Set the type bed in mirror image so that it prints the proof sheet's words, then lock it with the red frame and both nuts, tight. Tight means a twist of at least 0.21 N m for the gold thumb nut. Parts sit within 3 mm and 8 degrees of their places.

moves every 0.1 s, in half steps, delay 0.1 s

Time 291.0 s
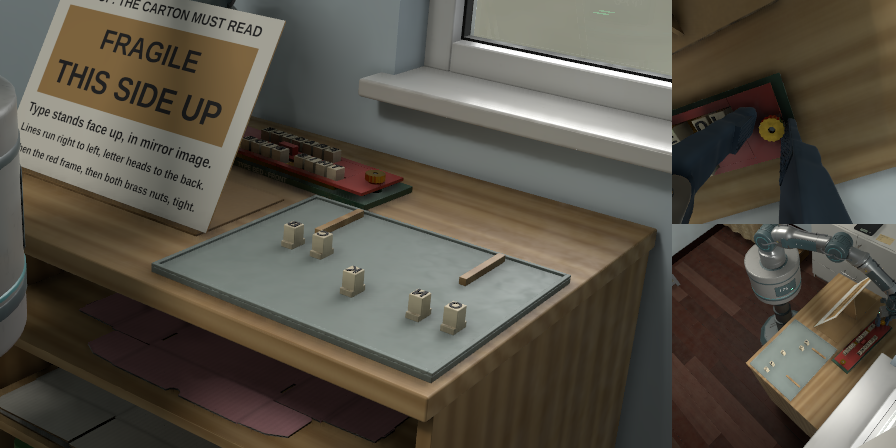C522 R460641688500600500475500597035e428526612

R487492494500438500500
R484492491500410500500
R485494489500396500500
R489496484500390500500
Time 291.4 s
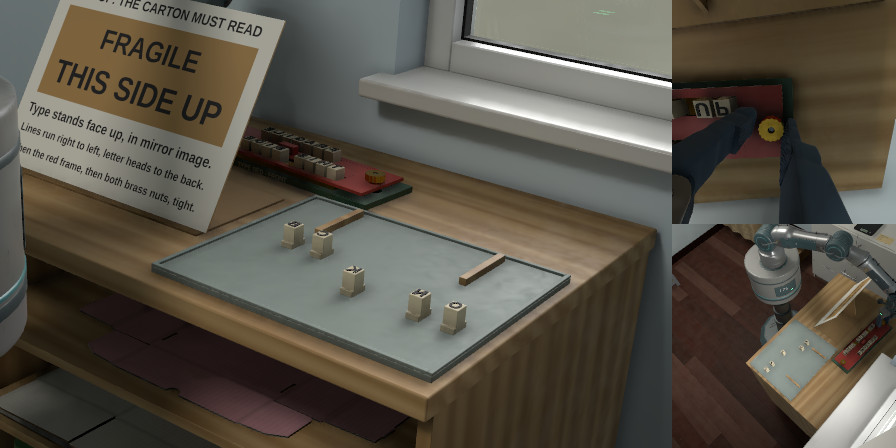C522 R458640687500600500435499576035e427523612

R492498483500388500500
R496496480498388499500
R497496481498390499500
R502496481497390501500
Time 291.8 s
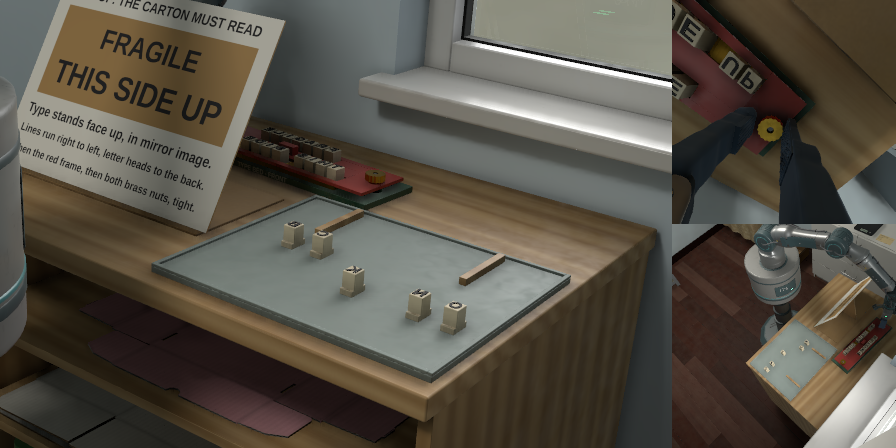C522 R457640685500600500400500508035e427519612

R505498480497388501500
R508500482499388502500
R509500484500392500500
R511500490498402499500
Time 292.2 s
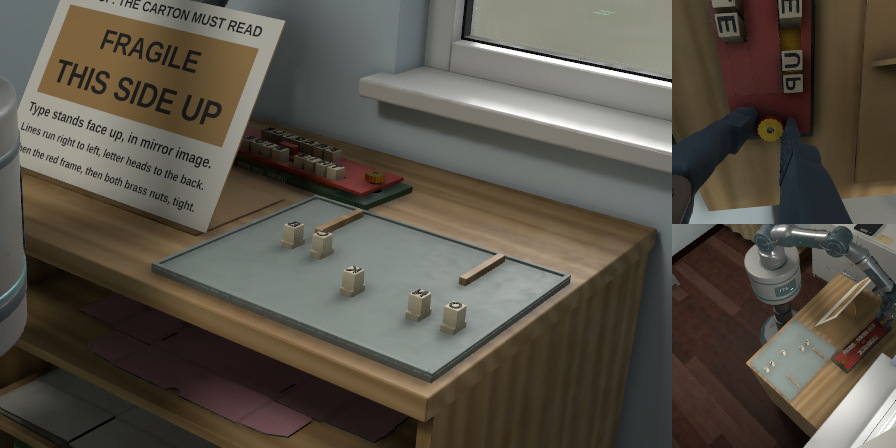C522 R458641681499600500430499429035e428518611

R511498496498418499483
R506498496500452500500
R503496497500482500500
hold
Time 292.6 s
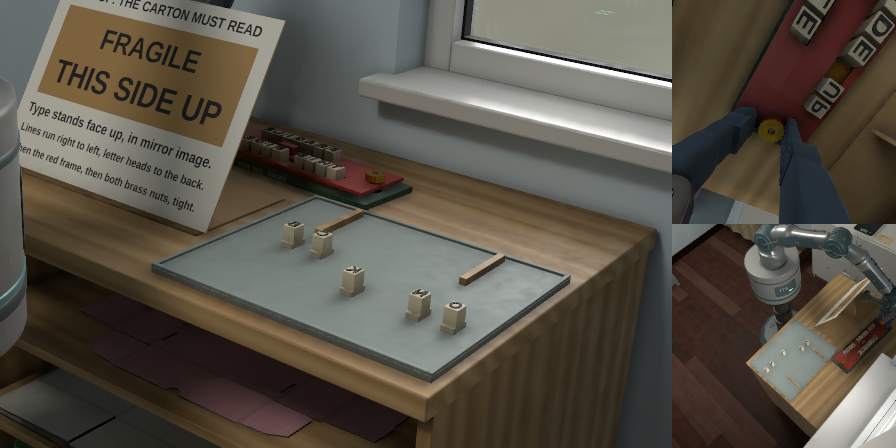C522 R459641681500600500462500408029e429519611

hold
hold
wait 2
R496496498501532498500
R493496501501564498500
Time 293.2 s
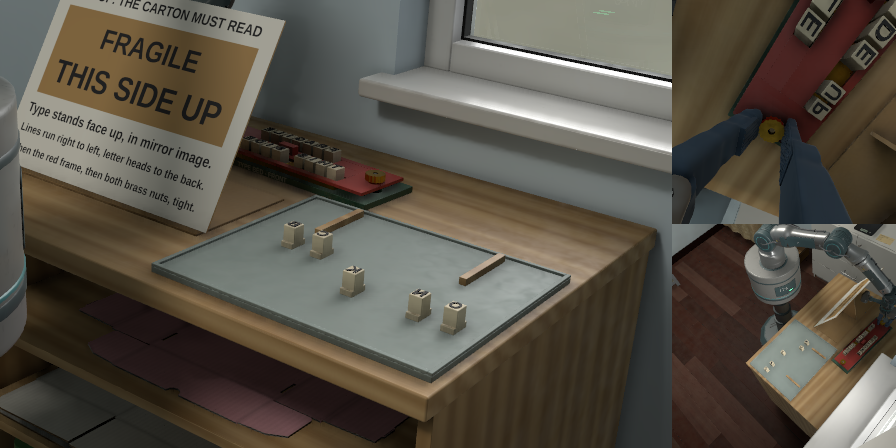C522 R459641681499600499461499408029e429519611

R489496504500590500500
R490496507502602501500
R491496509502610501500
R493496510503612499500
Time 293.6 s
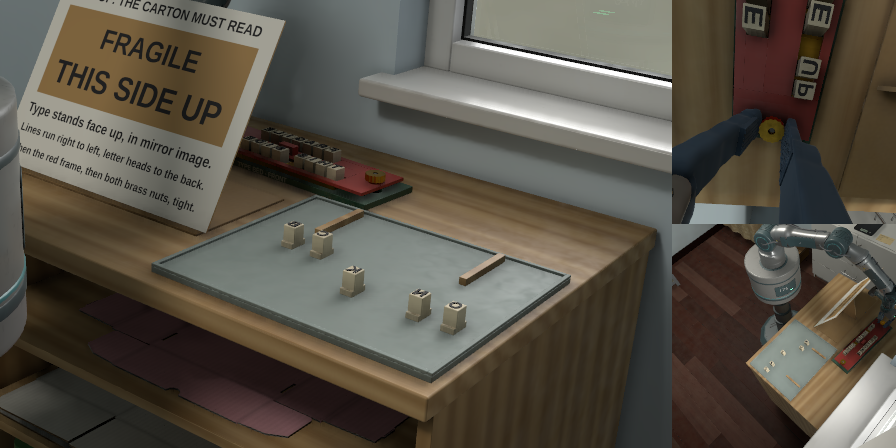C522 R457641683499600498409499458029e428520612

R498496510503612499500
R500496511503612499500
R502496510503612499500
R505496509503612497500
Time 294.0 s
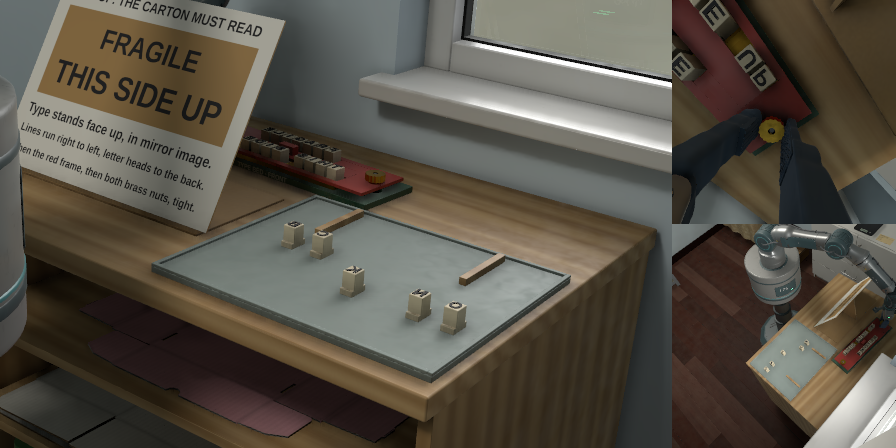C522 R457641685499600499403499525029e428523612

R507496508503610497500
R510496507503608499500
R510496502501598498500
R512496503501584498510
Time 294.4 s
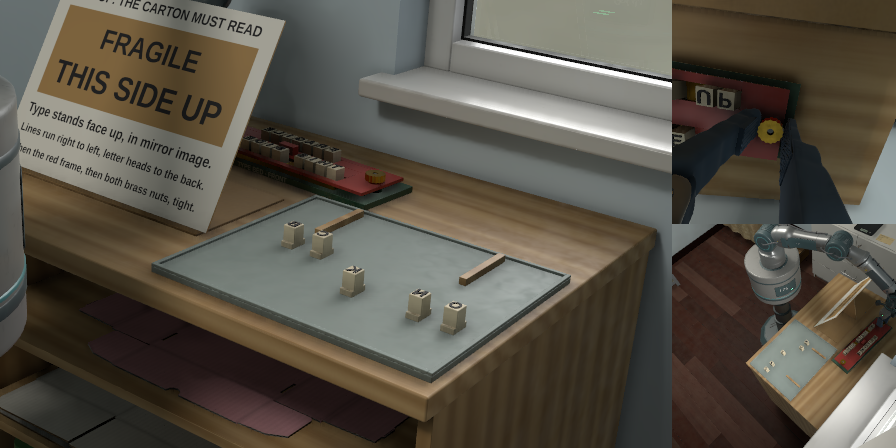C522 R458641687498600500447499585029e428525612

R509496500501548498507
R505496498501518498500
hold
R500498496501494498500
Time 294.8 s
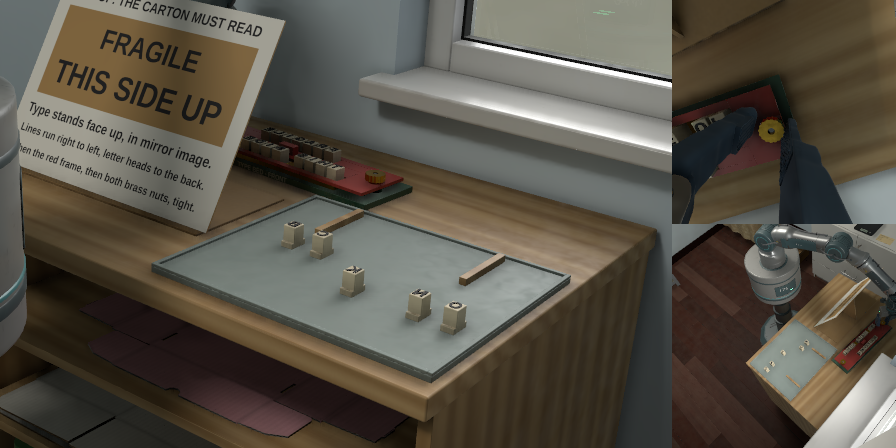C522 R460641688499600501475499597036e429526612

R494494495501468498500
R489492495498438499500
R484492491498410499500
R485494489500396500500
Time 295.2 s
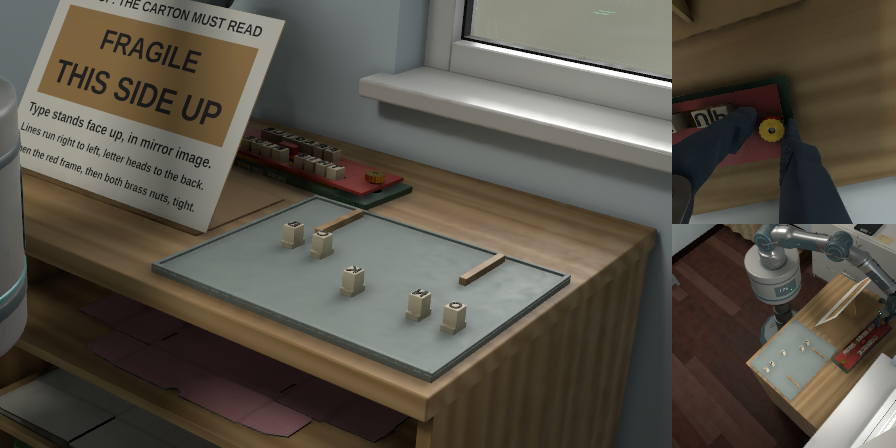C522 R459640688500600500450500586036e428524613

R489496484500390500500
R493496482500390500500
R496498480499388502500
R497496481497388501500
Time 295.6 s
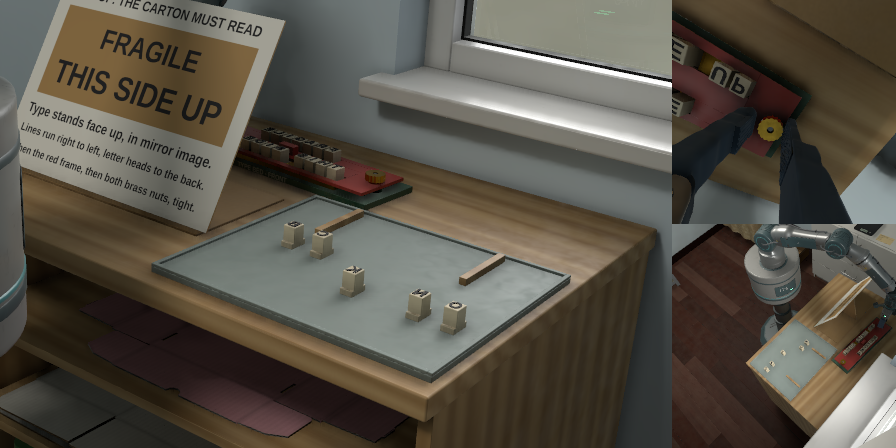C522 R456640685500600500402499518036e427520612

R502498481498390499500
R504496482500390500500
R508500482500388500500
R511502485498390499500
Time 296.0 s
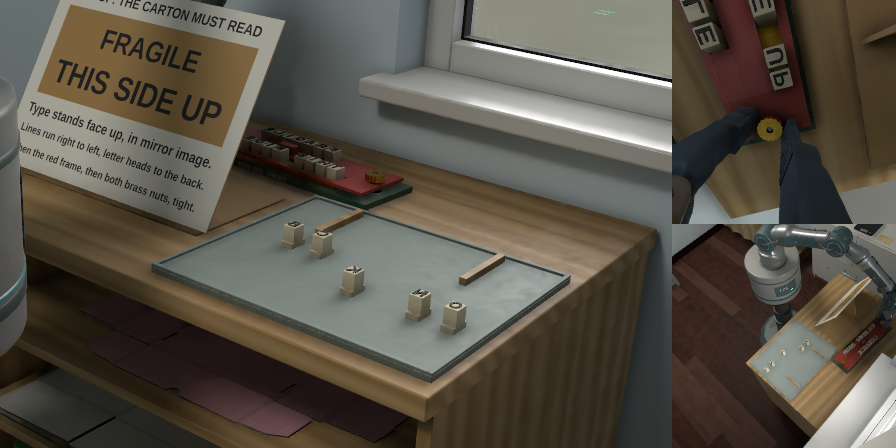C522 R457640682500600500412500452036e428518611

R511502490498402499500
R511498496498420499483
R509498495500452500500
hold
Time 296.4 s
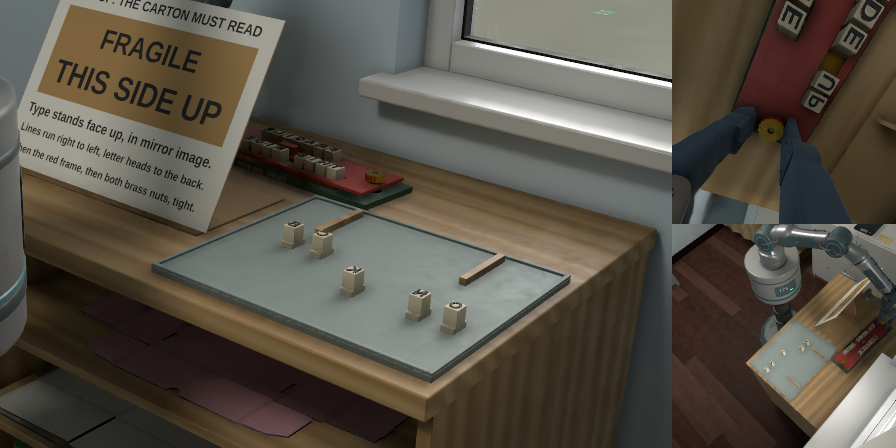C522 R459641681500600500459499409036e429519611

R502498496500498500500
hold
hold
R496498498501532498500
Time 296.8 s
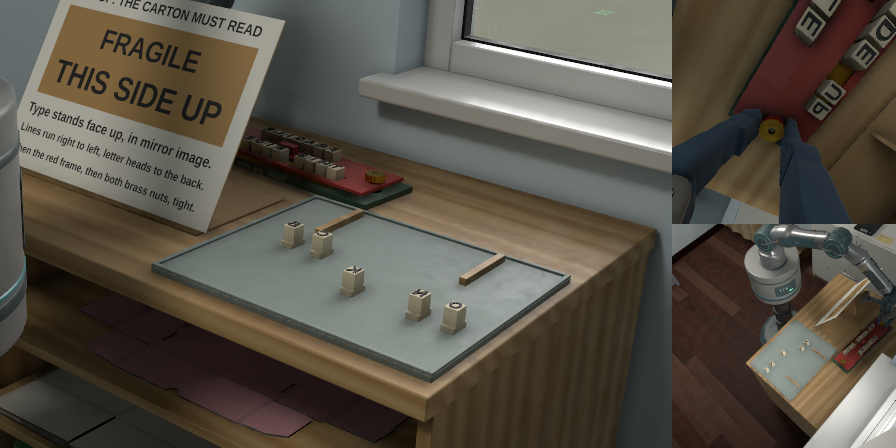C522 R459641681499600500462499407029e429519611

R493498501501564498500
R489498504500592500500
R490498507502604501500
R491498509502610501500
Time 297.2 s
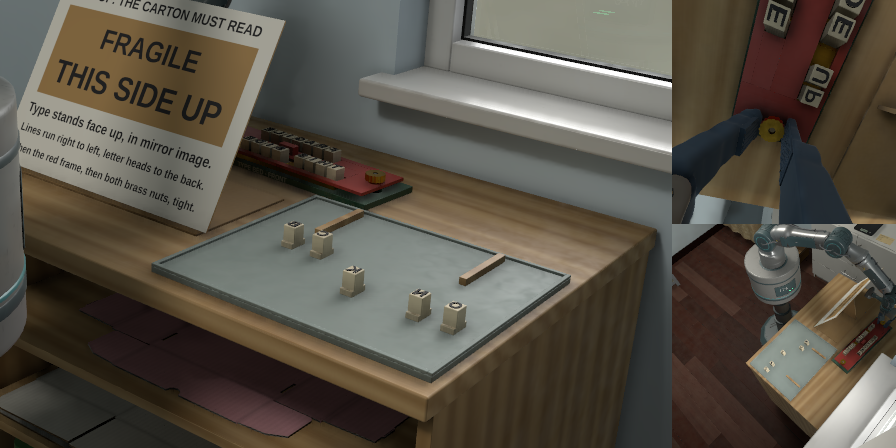C522 R458641682500600499419499442029e428520611

R493498510503612499500
R497496512503612499500
R500496511503612499500
R502496510503610499500
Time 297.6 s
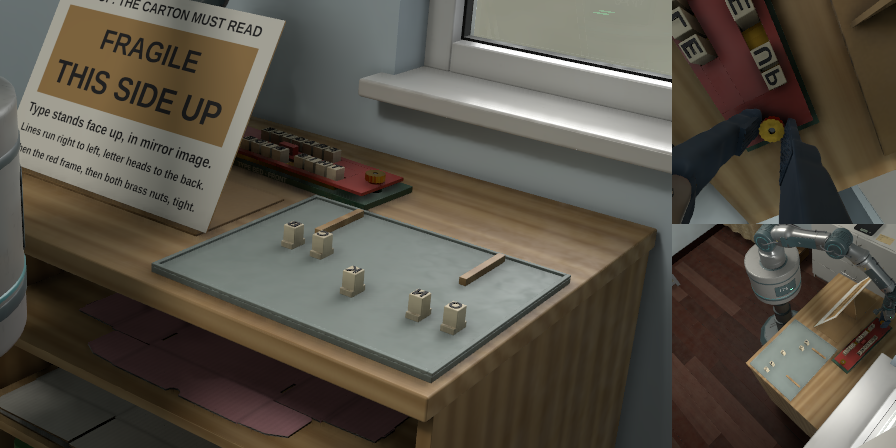C522 R457641685499600499400499506029e427522612

R505496509503612499500
R507496508503612499500
R510496507501610498500
R511496505501598498500
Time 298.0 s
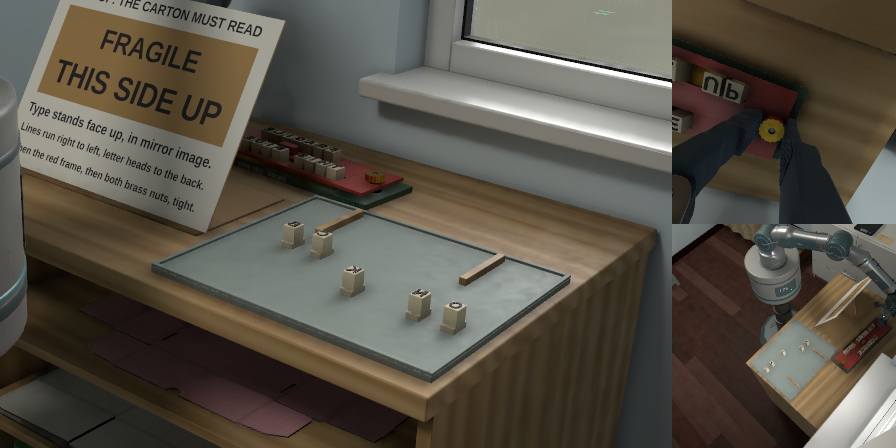C522 R457641687498600500439499579031e428525613

R517498501502584496504
R512498503503552497500
hold
hold
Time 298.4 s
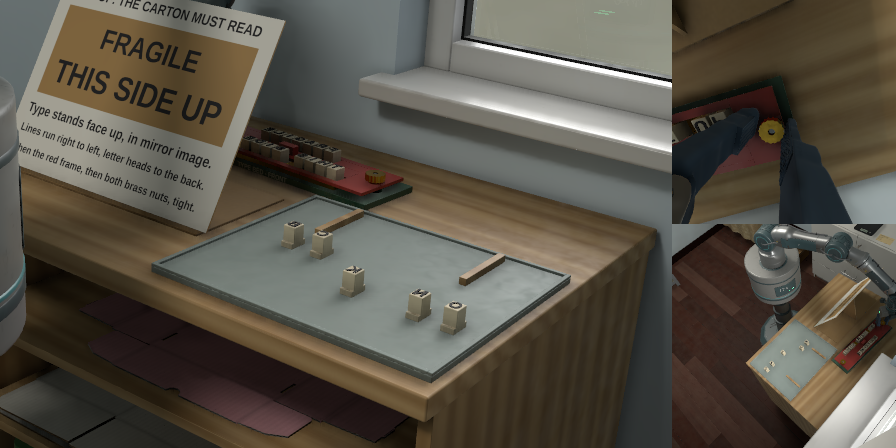C522 R460641688499600500475499597035e429526612

R498496495501494498500
R494494495501468498500
R487492494500438500500
R484490491500412500500
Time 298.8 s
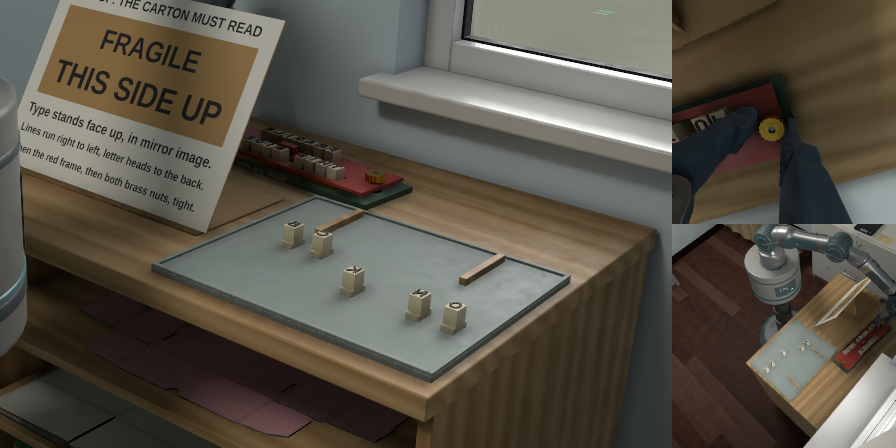C522 R459641688500600501463499593035e428525612

R485492489500396500500
R489496484500390500500
R492498483498388499500
R496496480498388499500
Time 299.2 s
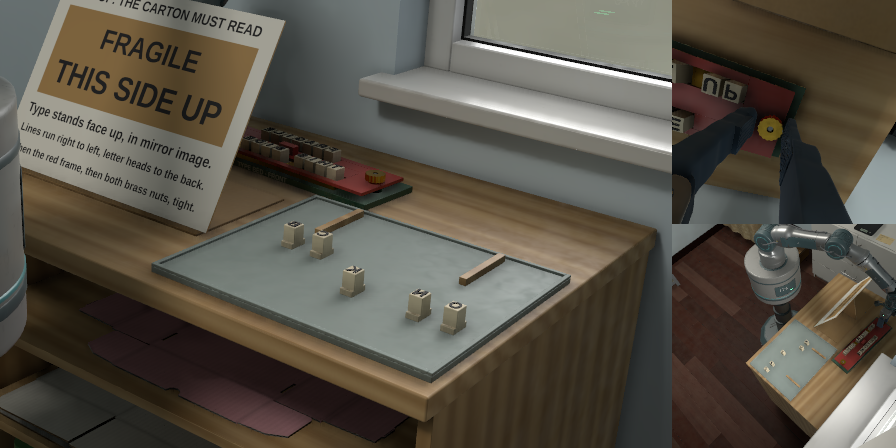C522 R457640686500600500407500536035e427521612

R497496481497388501500
R502496481499390502500
R506498481499390502500
R508500482500390500500
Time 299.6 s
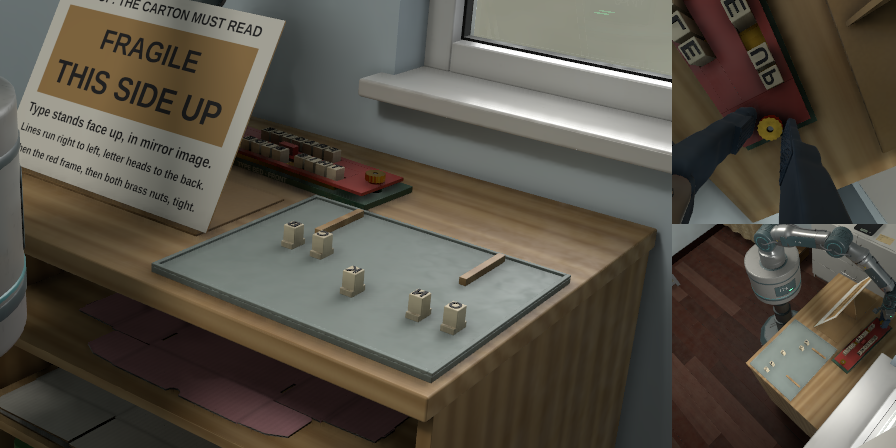C522 R457640683499600500405499470035e428518611

R509502484498390499500
R510502491498402499500
R511498496498418499483
R509498495500452500500
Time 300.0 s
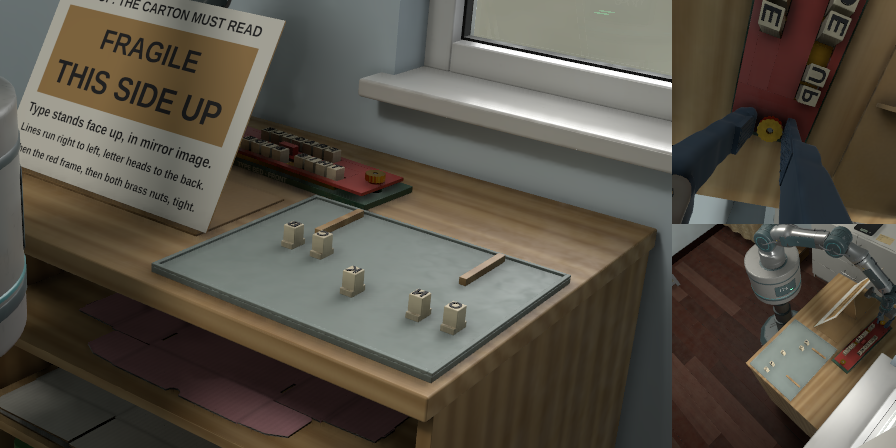C522 R459641681499600500449499414035e429519611

R504498495
R502498496501498498500
hold
hold
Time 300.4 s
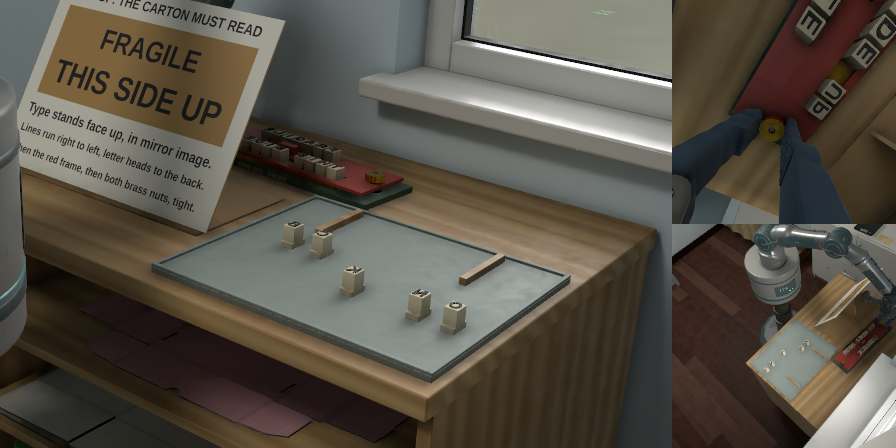C522 R459641681499600499463499407029e429519611

R496498498500532500500
R493498501500564500500
R489498504501592498500
R490498507501604498500
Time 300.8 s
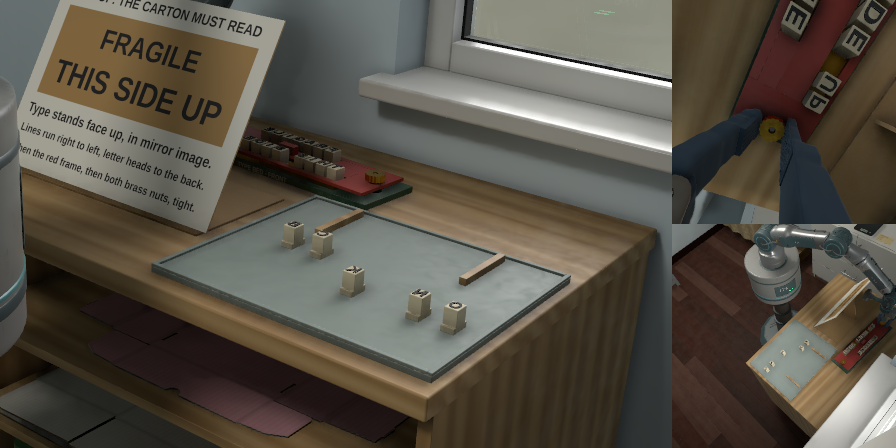C522 R458641682499600499439499421029e428519611

R491498509503612499500
R495498511503612499500
R498498510503612499500
R501498512503610499500
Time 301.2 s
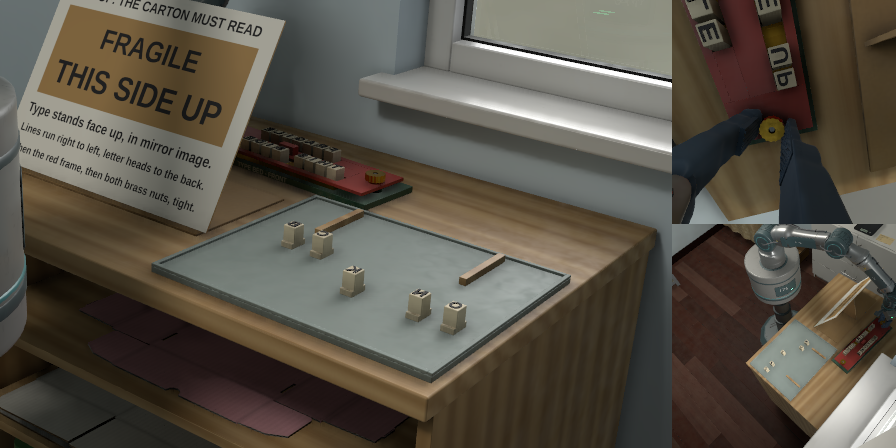C522 R457641684499600499401499486029e427522612

R504498511503612499500
R507498510503612499500
R509496509503612497500
R510496507503608497500
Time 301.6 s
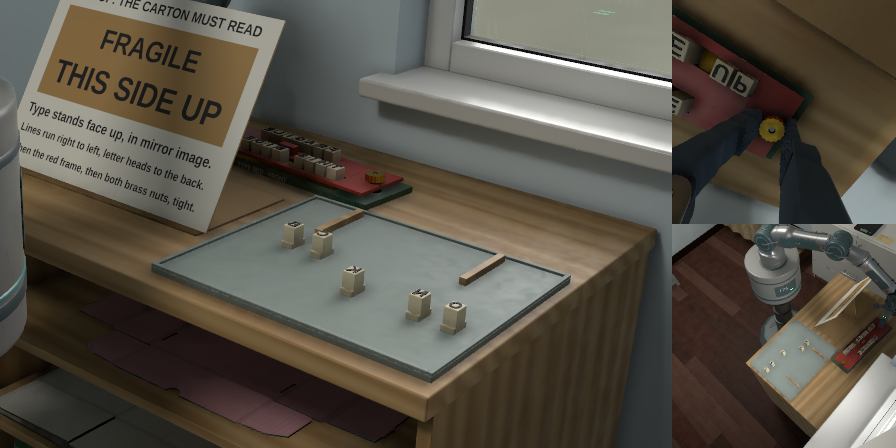C522 R458641687498600499426499567029e428525612

R512496503502598496500
R511496500501582498510
R507496499501550498507
hold
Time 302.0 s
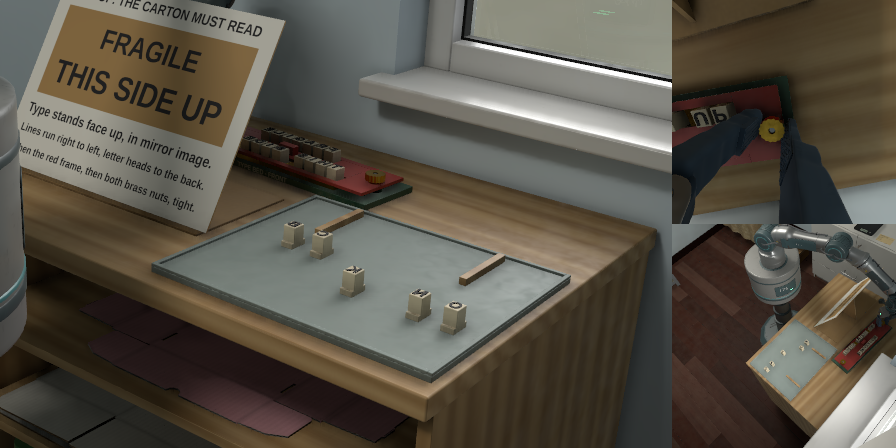C522 R460641688499600500472499596036e428526612

hold
R500496496500494500500
R494494495500468500500
R487492494500438500500
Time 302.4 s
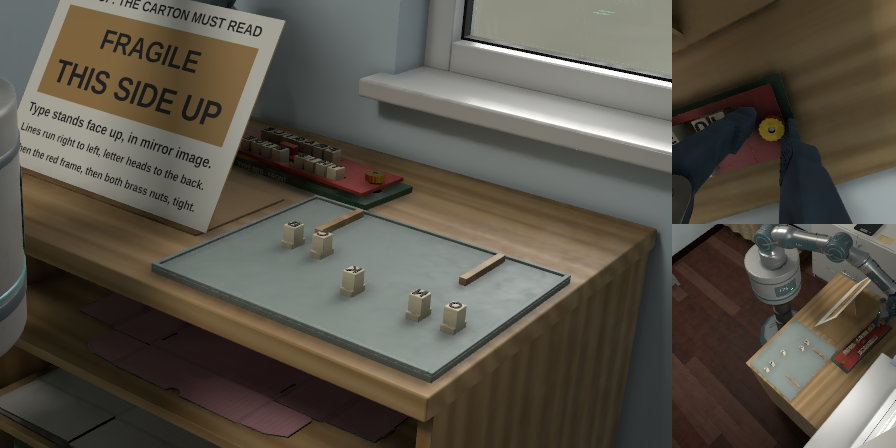C522 R460641688499600500473499596036e428526612

R484492491500410500500
R485492489500396500500
R489494484500388500500
R490496483500388500500
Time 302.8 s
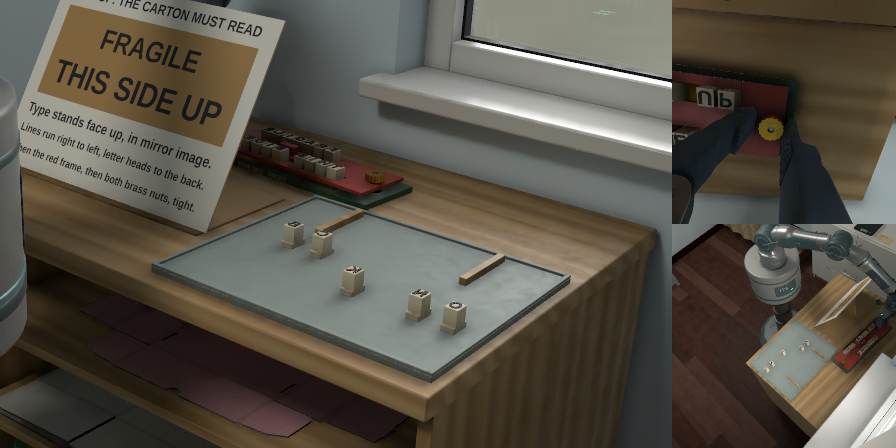C522 R457640687499600500416499554036e427522612

R496498480500388500500
R497496481498390499500
R502496481498390499500
R504498482497390501500
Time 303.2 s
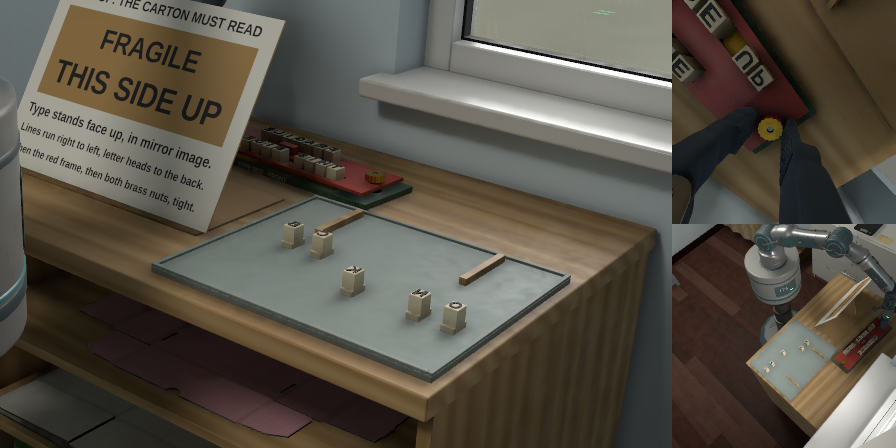C522 R457640684500600500401500489036e427519612

R508500482499388502500
R509504484500390500500
R511502490500402500500
R511498496498420499483
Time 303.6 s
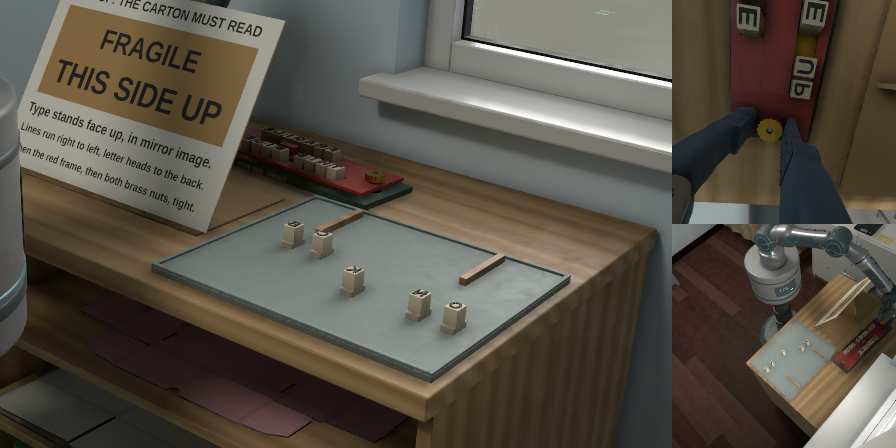C522 R458641681500600500437500423036e429518611

R508498497498452499500
hold
hold
hold
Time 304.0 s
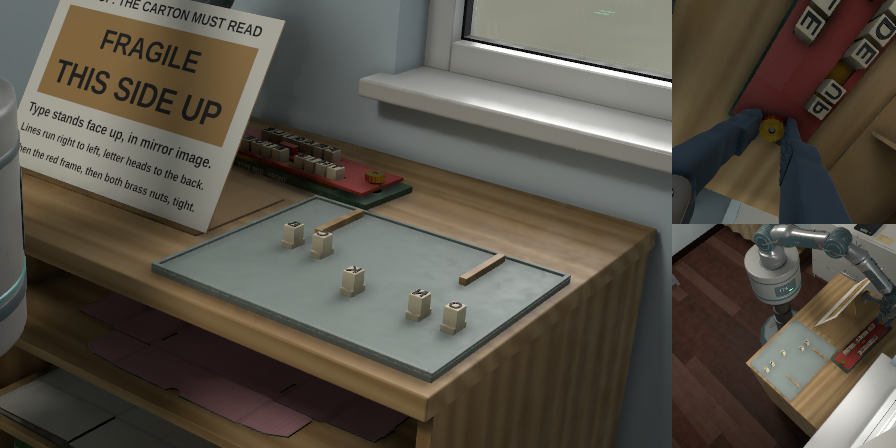C522 R459641681499600499462499408028e429519611

hold
R496498498501530498500
R493498501501562498500
R489498504503590499500
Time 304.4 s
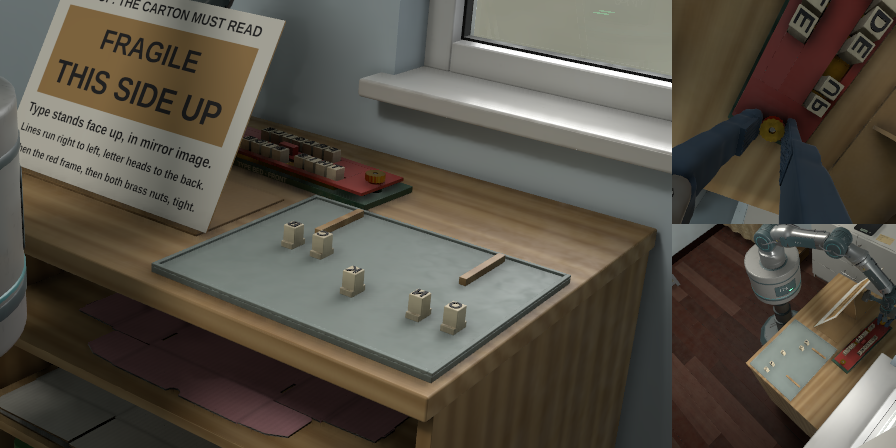C522 R459641681500600499445499417028e428519611

R490498507502604501500
R491498509502610501500
R493498510503612499500
R497498512503612499500
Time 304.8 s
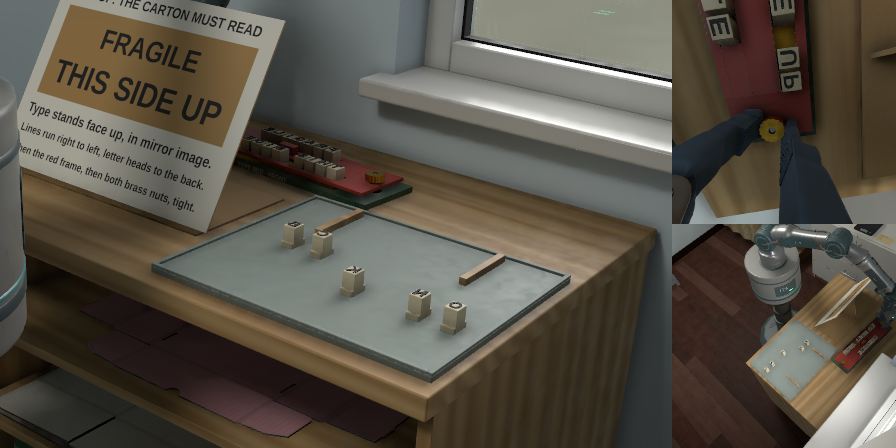C522 R457641683500600498403499476028e428521612

R500496511504612500500
R503496512504612500500
R506496511503612499500
R509496509503612499500
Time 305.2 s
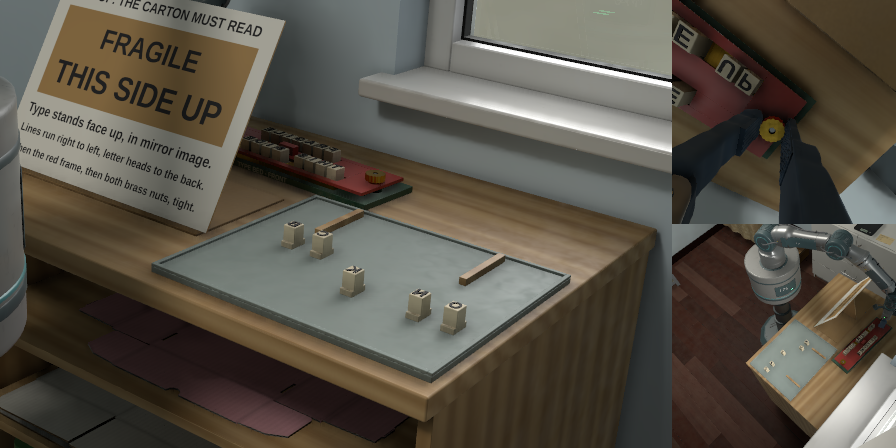C522 R458641686499600499414499552028e428524612

R510496507503610499500
R511496505502600496500
R510496502501582498510
R507496499501550498507
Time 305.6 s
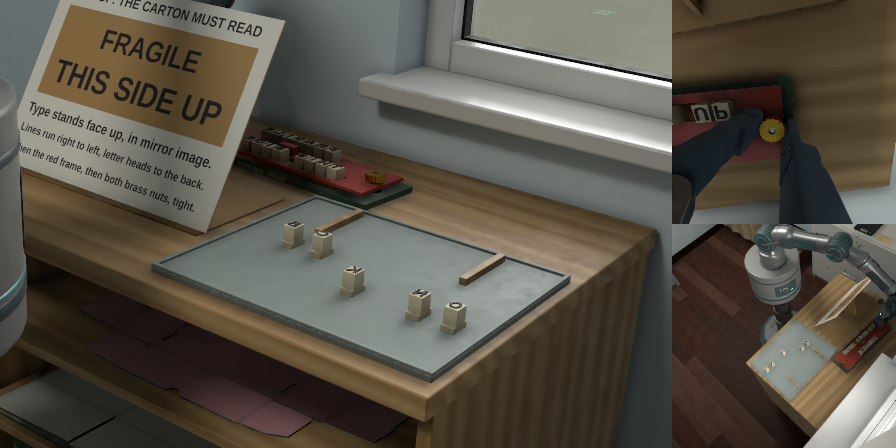C522 R459641688499600500466500594028e428526612

hold
hold
R498496495501494498500
R494494495501468498500
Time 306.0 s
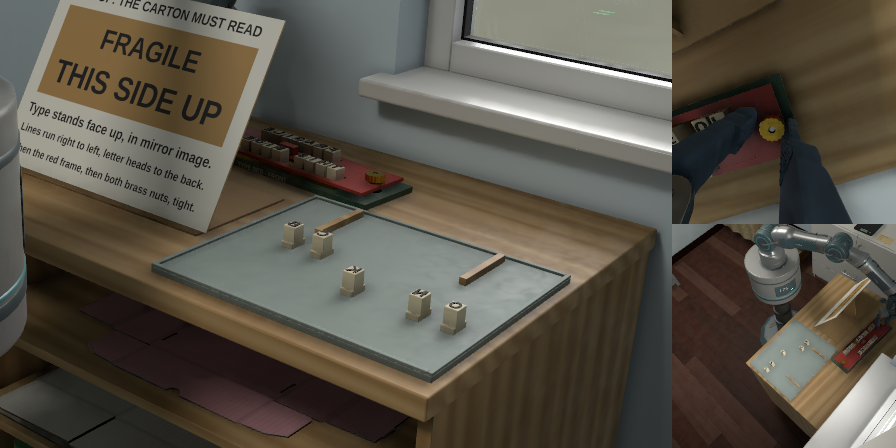C522 R460641688500600501473499596035e428526612

R487490494500438500500
R484490493500410500500
R485492489500396500500
R489496484498390499500
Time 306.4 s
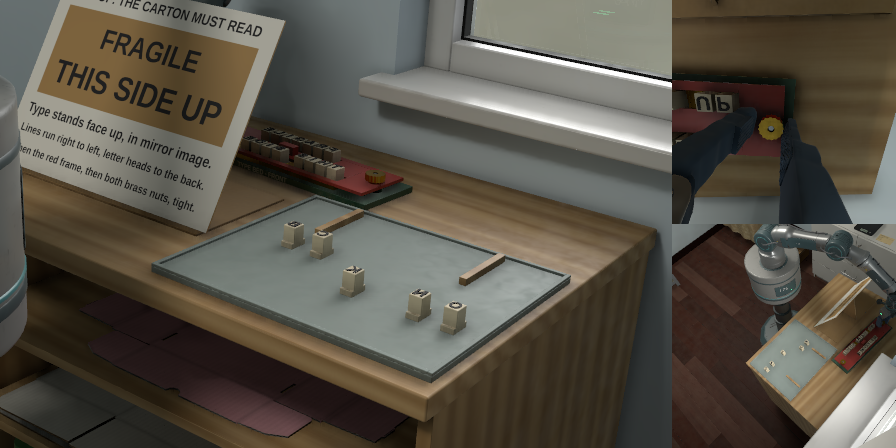C522 R457640687500600501421499562035e427523612

R493498482498390499500
R496498480499388502500
R497496481499388502500
R502496481500390500500
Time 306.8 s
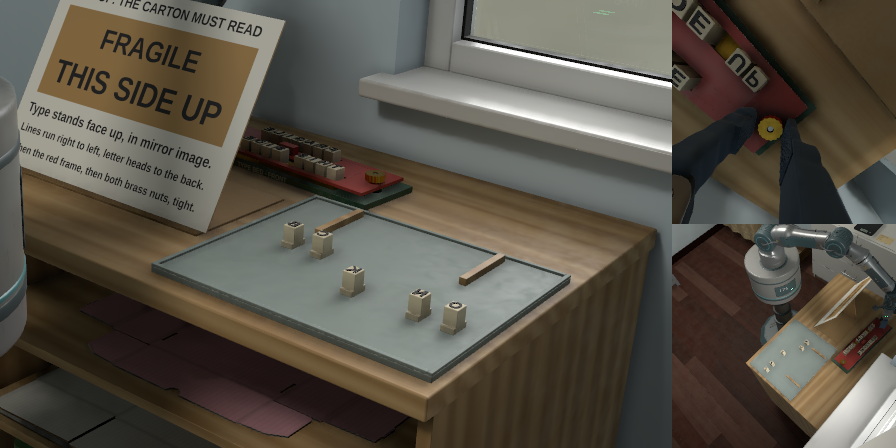C522 R457640684499600500400499498035e427520612

R504498482498390499500
R508500482498388499500
R509504484498390499500
R511502490500402500500
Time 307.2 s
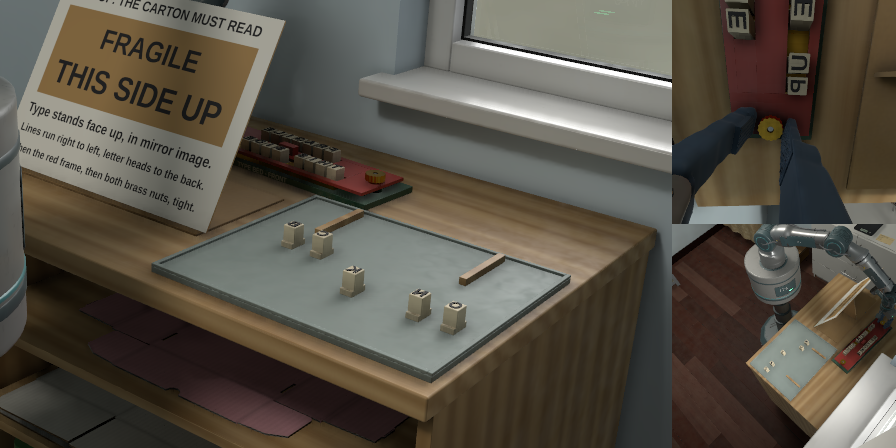C522 R458641681500600500430500428035e428518611

R511498496500420500483
R508496497498452499500
hold
R501498498500498500500
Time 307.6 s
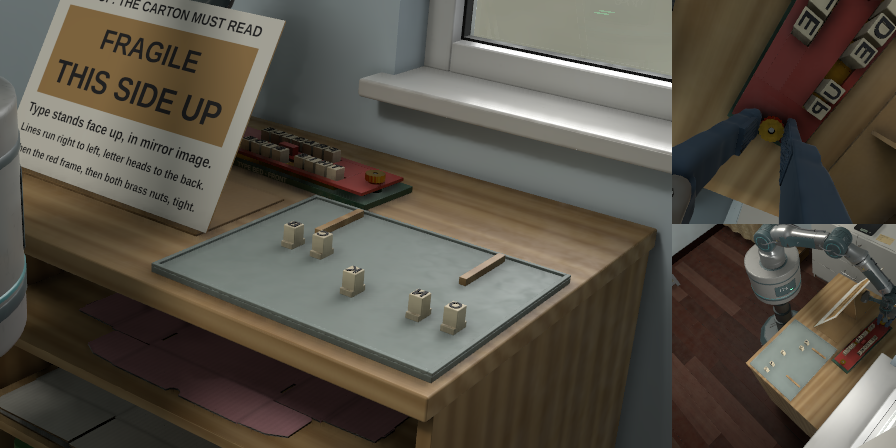C522 R459641681500600499462499407029e429519611

hold
hold
R496498498501532498500
R491498500501566498500
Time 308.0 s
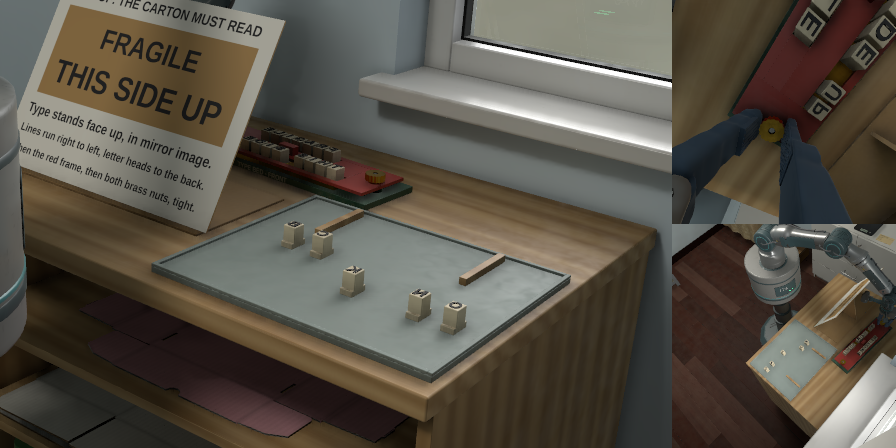C522 R459641681500600499456499410029e429519611

R489496506502598501500
R488496508502610501500
R491496509502618501500
R493496510503618499500
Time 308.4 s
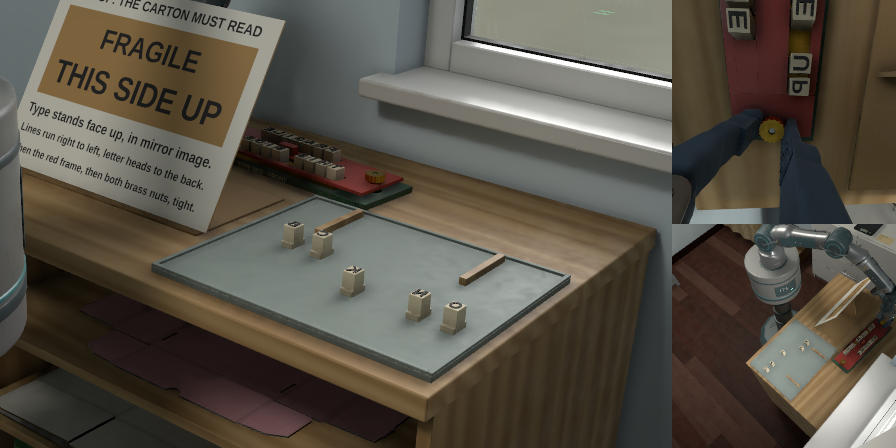C522 R457641683499600499408499462028e428520612

R497496512503620499500
R499496513503620499500
R503496512503620499500
R506496511503618497500
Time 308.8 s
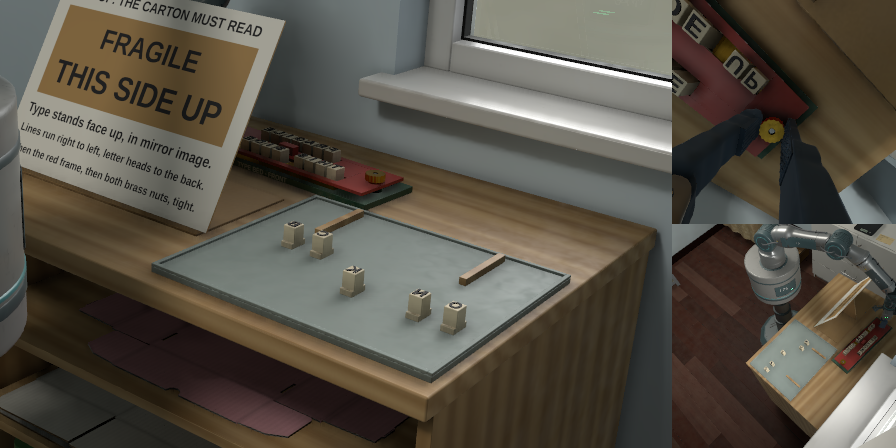C522 R457641686499600499414499550029e427523612

R507496508503606499500
R508496506503588499500
R506496501501554498500
hold
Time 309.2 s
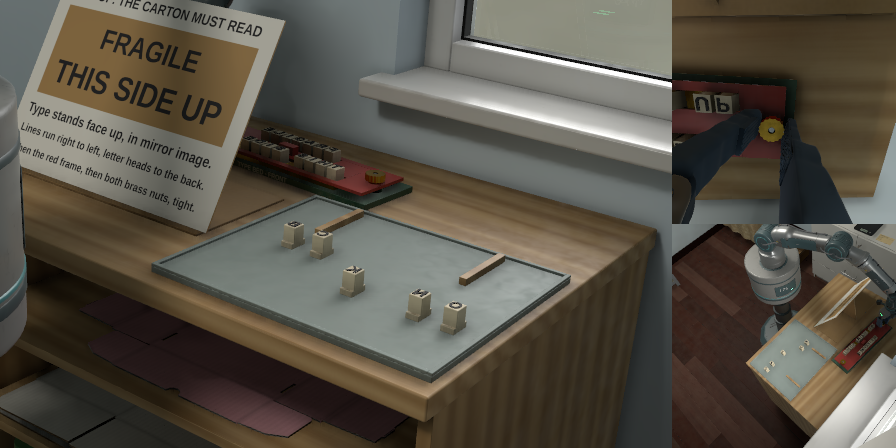C522 R459641688499600500449499586029e428525613

R500496496
hold
hold
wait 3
R501496498500516500500
